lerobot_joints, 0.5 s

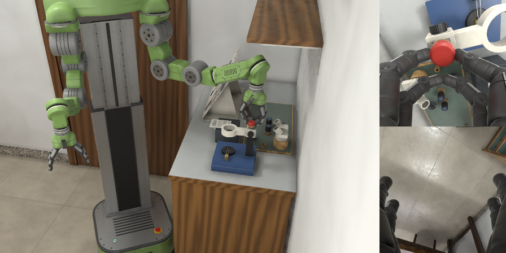R joints 14 -36 64 89 108 162 4, 373 -267 124, 0 0 -100, 0 100 0, 126, tips 18 -74 147, 18 74 147, -18 74 147, -18 -74 147. L joints 40 13 69 35 114 156 118, 464 520 229, 1 -1 -100, -71 -70 0, 24, tips 19 19 146, 18 -21 146, -18 -5 140, -18 5 141. Torso joints 848. Base. Camera 1801 -172 1155, -80 24 -54, 30 95 -1
{"right_j1.pos": 13.6, "right_j2.pos": -36.2, "right_j3.pos": 64.4, "right_j4.pos": 89.3, "right_j5.pos": 107.7, "right_j6.pos": 161.9, "right_j7.pos": 4.0, "right_grip.pos": 100, "right_thumb_x.pos": 18.4, "right_thumb_y.pos": -73.8, "right_thumb_z.pos": 146.7, "right_index_x.pos": 18.4, "right_index_y.pos": 73.7, "right_index_z.pos": 146.7, "right_middle_x.pos": -18.4, "right_middle_y.pos": 73.7, "right_middle_z.pos": 146.7, "right_ring_x.pos": -18.4, "right_ring_y.pos": -73.7, "right_ring_z.pos": 146.7, "left_j1.pos": 40.4, "left_j2.pos": 12.7, "left_j3.pos": 68.8, "left_j4.pos": 34.5, "left_j5.pos": 114.1, "left_j6.pos": 155.6, "left_j7.pos": 118.0, "left_grip.pos": 19, "left_thumb_x.pos": 18.8, "left_thumb_y.pos": 19.4, "left_thumb_z.pos": 145.5, "left_index_x.pos": 18.4, "left_index_y.pos": -20.8, "left_index_z.pos": 146.0, "left_middle_x.pos": -18.4, "left_middle_y.pos": -4.7, "left_middle_z.pos": 140.4, "left_ring_x.pos": -18.4, "left_ring_y.pos": 5.4, "left_ring_z.pos": 140.7, "t1.pos": 847.5, "forward.pos": 0.0, "left.pos": 0.0, "turn_left.pos": 0.0}

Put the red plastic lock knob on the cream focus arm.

{"right_j1.pos": 13.7, "right_j2.pos": -36.2, "right_j3.pos": 64.4, "right_j4.pos": 89.4, "right_j5.pos": 107.7, "right_j6.pos": 161.9, "right_j7.pos": 4.0, "right_grip.pos": 100, "right_thumb_x.pos": 18.4, "right_thumb_y.pos": -73.8, "right_thumb_z.pos": 146.7, "right_index_x.pos": 18.4, "right_index_y.pos": 73.6, "right_index_z.pos": 146.7, "right_middle_x.pos": -18.4, "right_middle_y.pos": 73.6, "right_middle_z.pos": 146.7, "right_ring_x.pos": -18.4, "right_ring_y.pos": -73.6, "right_ring_z.pos": 146.7, "left_j1.pos": 40.4, "left_j2.pos": 11.9, "left_j3.pos": 69.4, "left_j4.pos": 33.8, "left_j5.pos": 116.4, "left_j6.pos": 152.9, "left_j7.pos": 120.3, "left_grip.pos": 7, "left_thumb_x.pos": 18.6, "left_thumb_y.pos": -6.3, "left_thumb_z.pos": 133.3, "left_index_x.pos": 18.9, "left_index_y.pos": 16.7, "left_index_z.pos": 125.6, "left_middle_x.pos": -18.4, "left_middle_y.pos": 16.3, "left_middle_z.pos": 127.4, "left_ring_x.pos": -18.4, "left_ring_y.pos": -15.6, "left_ring_z.pos": 127.7, "t1.pos": 847.5, "forward.pos": 0.0, "left.pos": 0.0, "turn_left.pos": 0.0}
